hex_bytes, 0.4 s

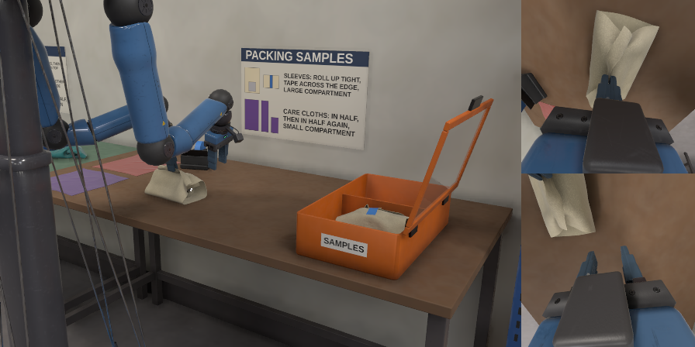R -142 432 1696, -9 95 30, 54 -21 81, 45. L -297 456 1722, 15 96 21, -56 26 -78, 2. Base. Camera 560, 0 27 96, 100 0 0

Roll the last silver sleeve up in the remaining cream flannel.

8008008008008008008447C6728838800800800FB570C7DA801
